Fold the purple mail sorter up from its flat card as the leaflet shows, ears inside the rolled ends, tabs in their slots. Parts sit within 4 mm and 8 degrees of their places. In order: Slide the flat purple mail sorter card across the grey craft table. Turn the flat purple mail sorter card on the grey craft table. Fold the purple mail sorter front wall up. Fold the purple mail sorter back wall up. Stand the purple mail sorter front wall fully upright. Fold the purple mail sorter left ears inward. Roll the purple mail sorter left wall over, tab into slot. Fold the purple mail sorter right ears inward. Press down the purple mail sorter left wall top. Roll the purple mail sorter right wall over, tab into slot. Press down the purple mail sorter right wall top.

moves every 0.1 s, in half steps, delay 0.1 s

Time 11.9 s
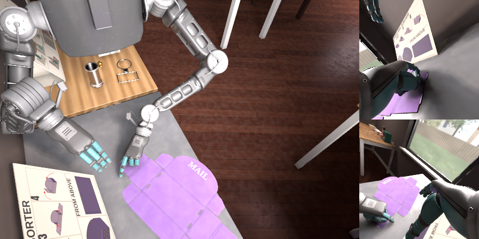C555 R447655326515599502580490440096t515488623i521606624m504606625r487607622e368677366 L468718343490593464526538589000t532421593i529389621m505460564r490462559e547662439

L502502501t500502501
L505502505e506492502
L510502511502500499500i500501500
L511502513t500502502
L512502518t500502503
L518502534502496501500
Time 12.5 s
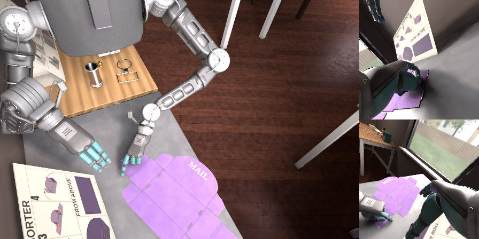C555 R447655326515599502580489440096t515488623i521606624m504606625r487607622e368677366 L469718345490593465526537589000t533421593i529389621m505460564r490462559e549661440

L524502550502492501500t500503503i500502500
L528504557502490501500
L529504555500490500500t501502502
L533504554501490498500i499503501
L535504553501490498500i498501501e521490551
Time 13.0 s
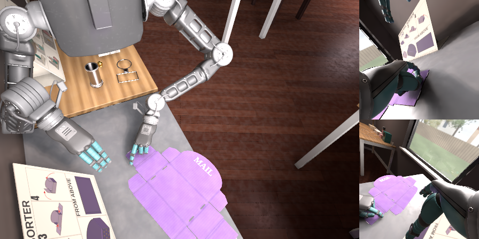C555 R447655326515599502580489440096t515488623i521606624m504606625r487607622e368677366 L476718358492593464519537591000t533422594i530390620m505460564r490462559e553661451

L538504552500488500500e520488549
L540504550502488501500i498503502
L543504549502490501500
L543504547500490500500t500502502
L546504544501488498500i498505502
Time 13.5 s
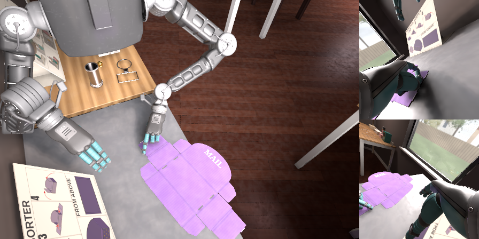C555 R447655326515599502580490440096t515488623i521606624m504606625r487607622e368677366 L486718371495593464511537592000t533422595i529388621m505460564r490462559e559658465

L549504542502488499500
L552506539502490501500
L555506535500490500500t500501501i498505502
L555506534502488499500e512468539
L552506531502488499500i498505502e510468532
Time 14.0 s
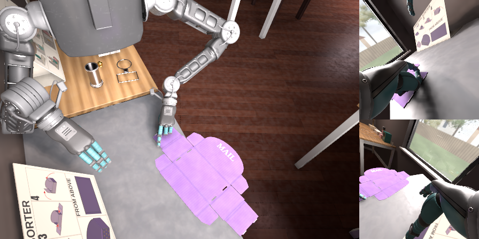C555 R447655326515599502580489440096t515488623i521606624m504606625r487607622e368677366 L499718381498593463502537593000t533423595i529389621m505460564r490462559e563652480

L535506518t500501501
hold
hold
Li498506502
Rt500506501m500492500r500495500
Rt499513502i501496501m500485501r500486503 Lt500500501
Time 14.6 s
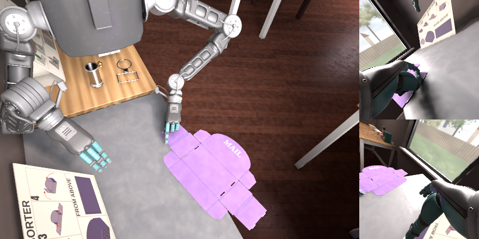C555 R447655326515599502580490440096t515488623i521606624m504606625r487606622e368677366 L505718384500593463499537593000t533422595i529389621m505460564r490462559e564647484

Rt498527503i501486504m500485501r499485503 L501506502i498506502
Rt498533502i500485504m500486500r499485502
Rt501536497i500487502m500487499r500485500 Li498507502
Rt504534493i500496500m500488499r501488500
Rt506532490i500499500m500489500r501490499 Lt500501500
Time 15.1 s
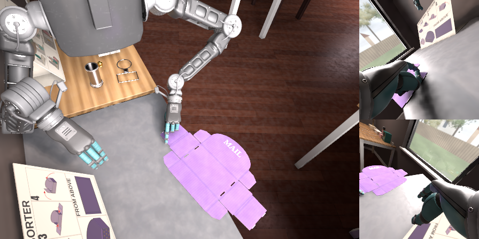C555 R447655326515599502580490440039t514531625i522588628m504583625r487583624e368677366 L505718384500593463499537593000t533422595i529389621m505460564r490462559e564647484

Rt506528488i500495500m500492500r500494498
Rt504519491r500496498
Ri500496500r500497498 Li498507502
Ri500496499
hold
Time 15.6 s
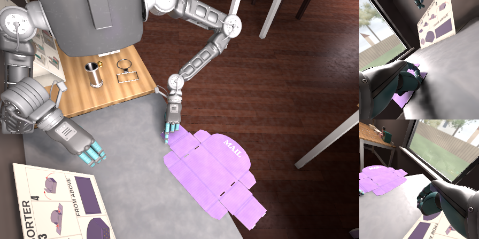C555 R447655326515599502580490440000t521564612i522582628m504573625r488573622e368677366 L505718383500593463499537593000t533422594i529390621m505460564r490462559e564647484

Ri500496499 Li498508502
R506504500i499495499 Li498508503
R540518498498498499500i499494499
R576532496496494499500i500495499 Li498509503
R595540493495494497500i500497499 Lt500500501i499508503
R595540493495494497500
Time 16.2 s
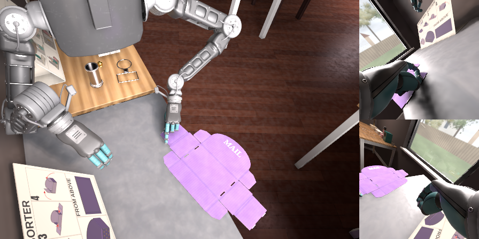C555 R458659325515599501581488443000t521565611i521574626m504573625r488573621e374678366 L505718383500593463499537593000t533422594i528390621m505460564r490462559e564647484

R595540494494492498500
R595540493494492498500
R595542493495494497500
R595542493495494497500e545492495
R595542493495494497500e536480483 Lt500500499
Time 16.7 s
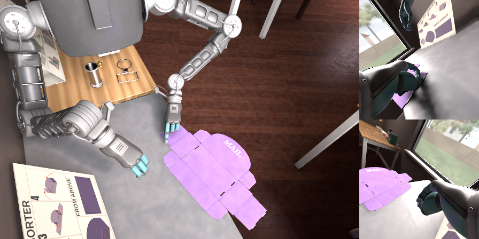C555 R484670322516599498585485449000t521565611i521573626m504573625r488573621e388676365 L505718383500593463499537593000t533422595i529390621m505460564r490462559e564647484

R595540493495494497500e529466470
R595540493495494497500e528454464
R595540493495494497500e534450466
R595540493495494497500e552462485
R595542493495494497500
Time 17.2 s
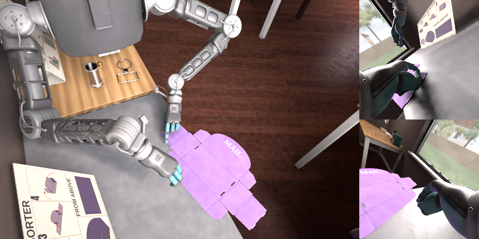C555 R507680320518598494587482454000t521565611i521573626m504573625r488573621e395667358 L505718383500593463499537593000t533422594i529390621m505460564r490462559e564647484

R595542493495494497500 Li498507502
R591542493495494497500
R565554497495494497500
R537566500497494495500e526494511
R520574501499496496500e508492500
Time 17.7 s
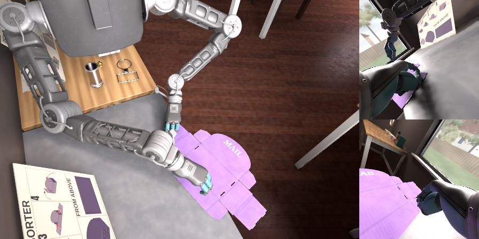C555 R530692318520598491589478461000t521565611i521573626m504573625r488573621e414661361 L505718383501593463499537593000t532422594i529391621m505460564r490462559e564647484

R513568499499496496500e507490496
R508542500e504494499
Re500498500
hold
hold
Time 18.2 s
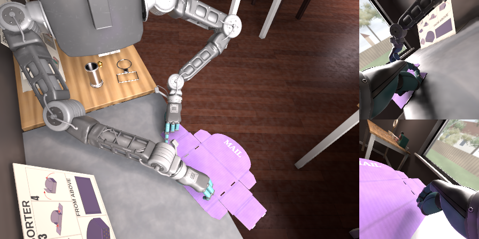C555 R533705318523597491590476464000t521565611i521573626m504573625r488573621e416659361 L505718384500593463499537593000t533422594i528390621m505460564r490462559e564647484

R504514507e502498501
R507524514e503494497
R506526516e503494497
R505524512e504496501
R502522507e506498502
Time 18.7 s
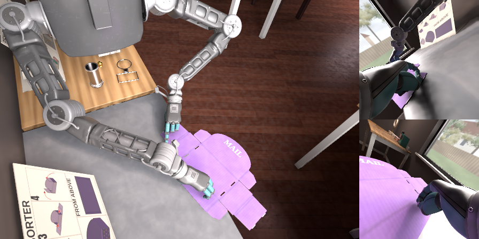C555 R534710320523597491590476464000t521565611i521573626m504573625r488573621e416658361 L505718383500593463499537593000t533422594i528390621m505460564r490462559e564647484

R501516502e504496499
R499514502 Li499507503
Rm500502502
Rm500504503 Li499506502
hold
R493514502m500505503 Lt500500501
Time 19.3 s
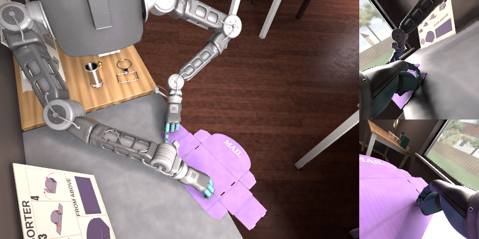C555 R535711320524597490590474464000t521565611i521573625m504571624r488573621e417658361 L505718383500593463499537593000t533422594i529391622m505460564r490462559e564647484

R485514496501504504500m500506503
R473514486501508504500m500508503
R464514480501510502500
R460514479501512502500m498502501 L499504502
R460514481501512504500m497493499
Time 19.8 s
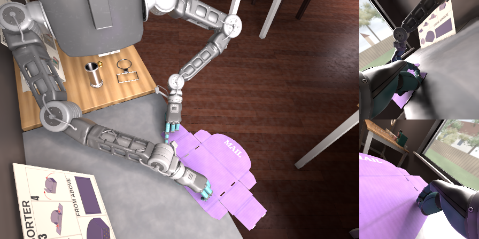C555 R531711318524597489588474460000t521565611i521573626m505581627r488573621e411660359 L505718384500593463499537593000t533421594i529390621m505460564r490462559e564647484

R462514481503510505500 Li498506502
R461512483503510505500i500499500 Lt500501500
R460514485501510504500 Li498505502
R471514492501508502500
Li498504502
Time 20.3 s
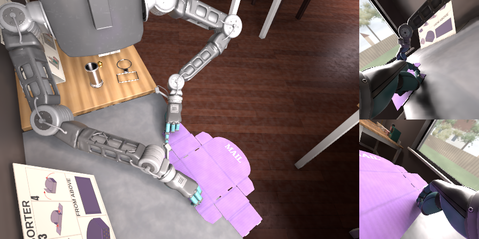C555 R523711314522597487585474453000t521565611i521573626m502578626r488573621e405662358 L505718383500593463499537593000t532422594i529392622m505460564r490462559e564647484

Ri500498500 Lt501501501
Ri500498499 Li499503501
L498502501
L496486501
L499466498
Ri500500501 L530462481504500501500t499500500i500500499
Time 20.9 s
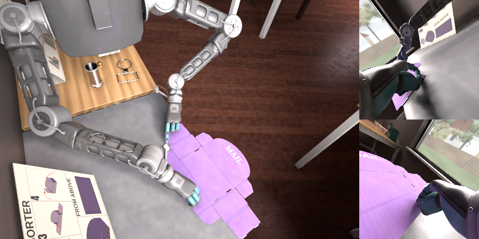C555 R522711313523596487584474452000t521565611i521572625m502578626r488573621e404663358 L505717384501593464499536593000t533423595i528393623m505460564r490462559e564647484

L563468465508500500500t499499500i501497499
L584472456510500501500i501496499
Ri500501500 L587472453510500501500i501497499
L589472454508500500500
Ri500502499m499495499 L589474454508500500500
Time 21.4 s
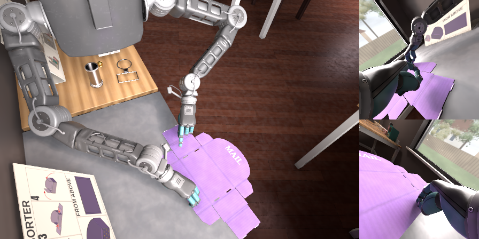C555 R522711313523596487584474452000t521565612i521572626m502578626r488573621e404663358 L524707373500596471498529596000t532422595i529390622m505460564r490462559e568636484

L587480453510500501500
Ri500499500 L584486448510500501500e508474461
L580496441511500499500
L579502436513498499500
L577508436514498502500
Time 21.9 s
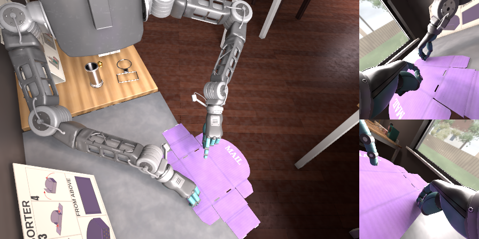C555 R523711314523596487584474452000t521565611i521573625m501578626r488573621e404663358 L546703360501598478498522598000t532422595i529390621m505460564r490462559e570630476

Rm500495500 L578510434512500501500
Ri500498500m499494499 L578508432513500499500
L578508432513500499500
Ri499497500 L580508433513498499500
Ri499497500 L580508434511498499500
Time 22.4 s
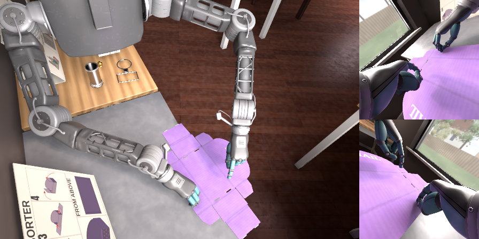C555 R523711313523596487584474452000t521565612i521573625m500576625r487573621e404663358 L568705342500600490498510599000t532422595i529390621m505460564r490462559e568629456

Ri499496500m499495499 L572508441510500501500
L564508449510500501500
Rm499495499 L548506459
Ri499496499 L525504478502498499500
Ri499495498m499495499
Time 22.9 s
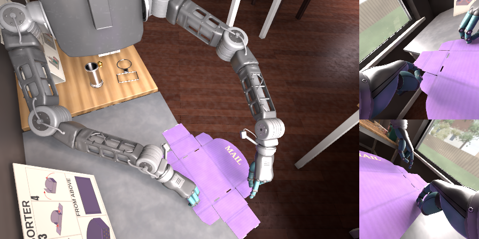C555 R522711314523597487584474452000t521565612i521573626m499574625r487572621e404663358 L586706328499600499497501600000t532422595i529390621m505460564r490462559e558635433

Ri499496498
hold
Ri501497500
Ri501499501
Ri502500501m499495499 L495504503
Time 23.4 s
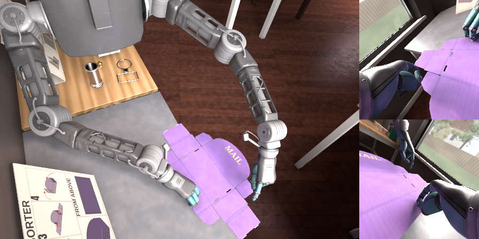C555 R522711313523597487584474452000t521564612i521571625m499573624r487571621e404663358 L587707327500600499496501600000t532422595i529390621m505460564r490462559e557635432

Ri501501501
Ri501501501m499495499
Ri500502501
Ri499502501
Ri497502500
L499512502
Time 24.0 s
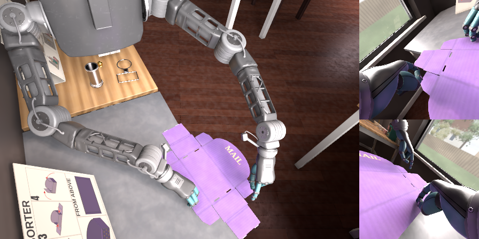C555 R522711313523597487584474452000t521564612i521573626m498571624r487570621e404663358 L586707327500600499496501600000t532422595i529390621m505460564r490462559e557635432

Ri497501499 L498524501
R498508499 L496532499
R498504499i501499500 L494532498
R498500499i503498500 L491524502
R498496499501500502500i502499500 L487508503e505494503
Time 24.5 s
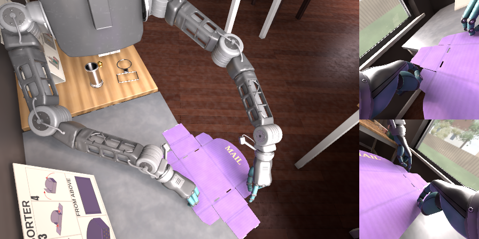C555 R522711313522597487584475452000t521565612i519573625m498571624r487570621e404663358 L586714327500600500496500600000t532422595i529390621m505460564r490462559e555639431

R498496506i502498500 L485500502
R499498510i501499500 L484498500
R498500514 L473500491500504500500
R496500515i499500500 L464500478500508500500
R496500515 L456498470500510500500
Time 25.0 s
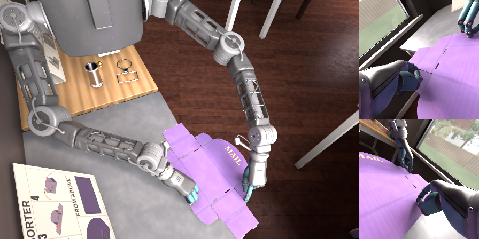C555 R522711316521597488584476452000t521565612i522572625m498571624r487570621e404663358 L581714326500600499498501600000t532422595i529390621m505460564r490462559e556637432

R496500514 L454494469500508500500
R498500516 L453492473500508500500
R498500516 L454492477500510500500
R498500516 L452494479500510500500
R498500516 L449498480500510500500e490494483
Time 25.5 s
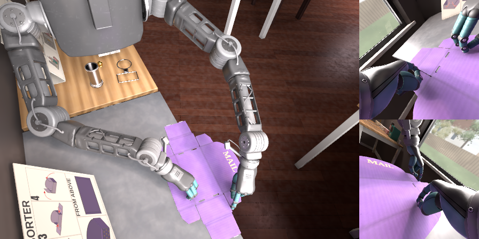C555 R521710320521597488584476451000t521565612i521572625m498571624r487570621e402665358 L567712318500600499507501600000t532422595i529390621m505460564r490462559e552638426

R498502516 L449500482500510500500
R496502515 L440502484502510501500i503497499
R490502514 L426504484501512502500
R486502513 L413506485499516504500i511494499
R486502507e497498497 L419506486i518492499
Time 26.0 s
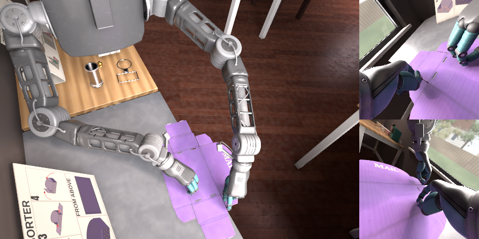C555 R522710325522597488584475452000t521565612i521572625m498571624r487570621e400667359 L561711316503600499510500599000t532422595i511401623m505460564r490462559e551636424

R485502502e499496496 L425506488500516506500i522487497
L426508488i524489498
Li527485496
L480506497499500502500i528486496 B500500500
R480504497 Li531483494
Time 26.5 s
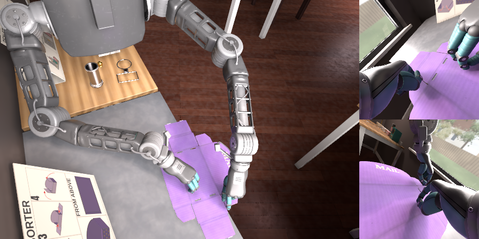C555 R522710326522597488584475452000t521565612i521572625m498571624r487570621e400666359 L561711316503600499506501600000t532422595i514402624m505460564r490462559e552635425

Li530485494
Li528483492
Li528483491
L459506491i526481489
L465506491503514505500i526480488
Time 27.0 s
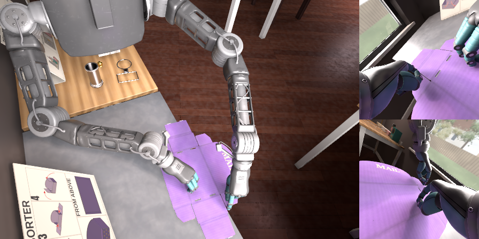C555 R522710326522597488584475452000t521565612i521572625m498571624r487570621e400666359 L564711317504600499504501600000t532422595i524398624m505460564r490462559e552635425

L475506493502516507500i526480487
L483506495502516509500i527481487
L483506493501516511500i525482486
L478498490i522484486
L472490488i521485486
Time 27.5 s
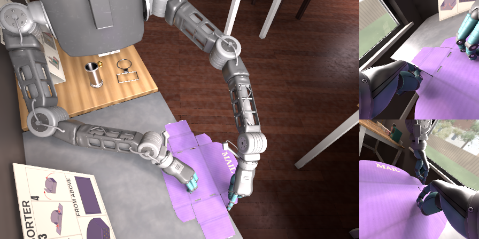C555 R521710326521597488584475452000t521565612i521572625m498571624r487570621e400666359 L568712318500600501509499600000t532422595i533391623m505460564r490462559e551638424

L468488487499510504500i521485486
Li514487489
Li486503504
Li480508507
Li484508506
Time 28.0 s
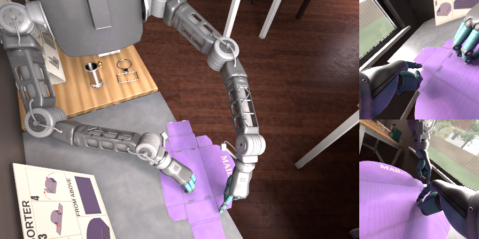C555 R521710325521597488584476452000t521565612i521572625m498571624r487570621e400666359 L564710317499600500513500599000t532422595i536386620m505460564r490462559e550638424

Li493504501
Li497504501
Li499498498
L502500501i500496497
Li500495497
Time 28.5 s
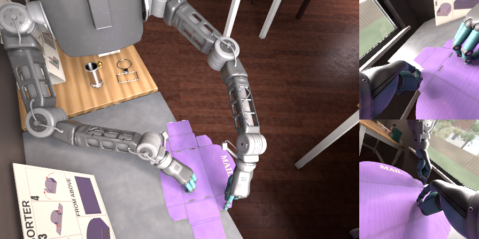C555 R520711325521597488584476452000t521565612i521572625m498571624r487570621e400666359 L564710317498600500513500599000t532422595i529394624m505460564r490462559e550638424

Li500495496
Li500495496
R498490499 L500496500i500496497
R490466499 L500488500i500499499
R475444500 L496486499500496500500i500501501
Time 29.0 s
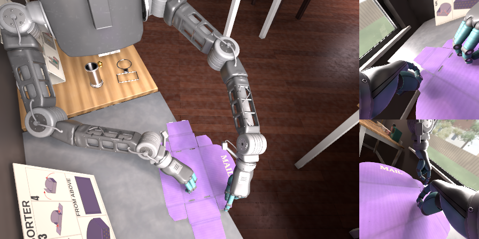C555 R520709325521597488584476452000t521565612i521572625m498571624r487570621e400666359 L564710317498600500513500599000t532422595i528389620m505460564r490462559e550638424

R456436501 L488492497501482498500
R439436502501500502500 L481500495501472498500
R429434502 L476502496501468498500e508470500
R425432502501500502500 L476502496501468498500
R421432501 L478502496500470500500
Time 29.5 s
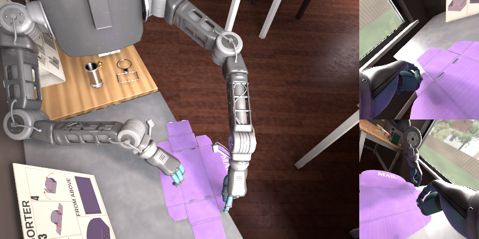C555 R506691326521597488584476451000t521565612i521572625m498571624r487570621e387663353 L559708316500600500493500600000t532422595i528390622m505460564r490462559e552633425

R433444503501500502500e441476482 L482506497500478500500
R462470502 L490504499500488500500
hold
hold
hold
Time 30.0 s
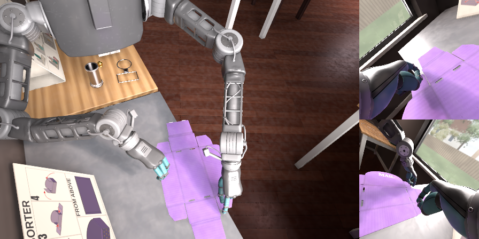C555 R494682326520597489584477451000t521565612i521572625m498571624r487570621e375659350 L556709315500600500480500598000t532422595i528390622m505460564r490462559e552630424

hold
hold
hold
R501500498
hold
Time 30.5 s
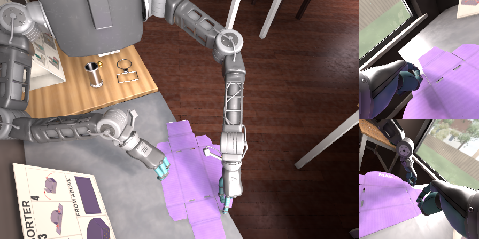C555 R495682326519597489584478451000t521565612i521572625m498571624r487570621e375659350 L557709315500600500480500598000t532422595i528390622m505460564r490462559e552630424

hold
hold
R509462484500504500500 L496506499500494500500
R516424465498508499500 L490510499500490500500
R520406456498510499500 L488512499500490500500
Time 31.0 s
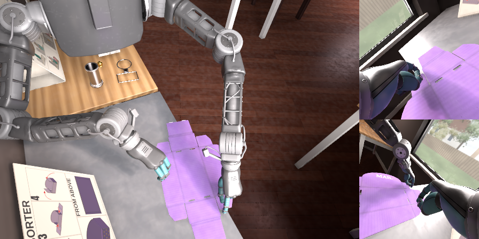C555 R496674322519597488583477449000t521565612i521572625m498571624r487570621e379656348 L555710315500600500476500597000t532422595i528390622m505460564r490462559e552630423

R520408458501510498500 L494510500500492500500
R519410460501508498500
R519416462498508499500 L498502501
R513446476
R504480493
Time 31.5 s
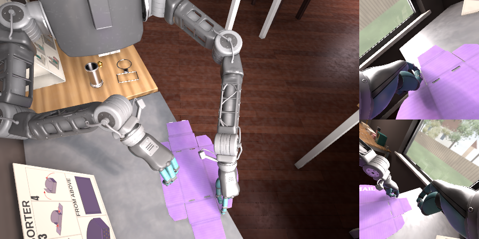C555 R501653312519597486579476443000t521565612i521573625m498571624r487570621e387647344 L554711315500600500473500596000t532422595i528390621m505460564r490462559e552630423

hold
hold
Li501501500
hold
R500502500 L502502501i501501500
hold
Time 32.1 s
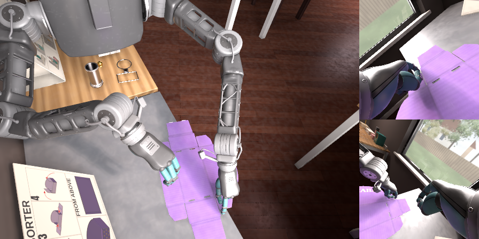C555 R501652312519597485578476443000t521565612i521573625m498571624r487570621e388646344 L554712315500600500473500596000t532422595i529390621m505460564r490462559e552630423

L502500501
hold
Li499501501
hold
L499502502
L498504501
L480506499500502500500
